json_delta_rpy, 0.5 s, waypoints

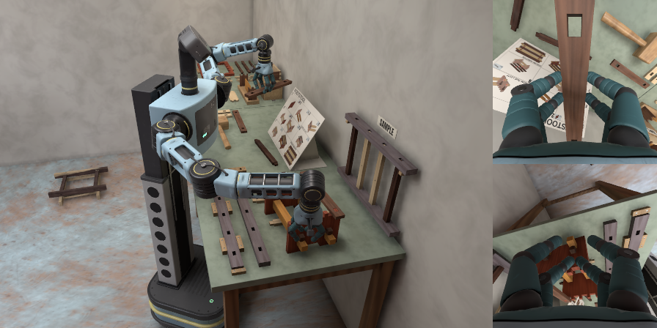R 582 -323 195, -6 21 -98, -96 -29 0, 35, tips 18 -25 131, 19 25 131, -19 8 131, -19 -8 131. L 206 470 338, 0 1 -100, -88 47 1, 29, tips 19 22 130, 19 -23 131, -19 -23 131, -19 22 130. Base. Camera 702 -1229 1010, -28 80 -53, 95 33 0

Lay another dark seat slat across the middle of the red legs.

{"right": {"position": {"x": 0.5, "y": 0.1, "z": -0.1}, "rotation": {"roll": 0.1, "pitch": 0.0, "yaw": 0.0}, "index": {"index_x": 0.0, "index_y": 0.3, "index_z": 0.0}, "middle": {"middle_x": 0.0, "middle_y": 0.6, "middle_z": -0.2}, "ring": {"ring_x": 0.0, "ring_y": 0.5, "ring_z": 0.5}}, "left": {"position": {"x": 67.3, "y": -119.0, "z": 3.1}, "rotation": {"roll": -1.0, "pitch": -0.3, "yaw": -26.4}, "grip": 0.13, "thumb": {"thumb_x": -1.0, "thumb_y": -27.0, "thumb_z": -12.0}, "index": {"index_x": 0.0, "index_y": 43.0, "index_z": -26.0}, "middle": {"middle_x": 0.0, "middle_y": 42.9, "middle_z": -26.5}, "ring": {"ring_x": 0.0, "ring_y": -41.0, "ring_z": -24.7}}, "base": {"forward": 0.0, "left": 0.1, "turn_left": 0.0}}
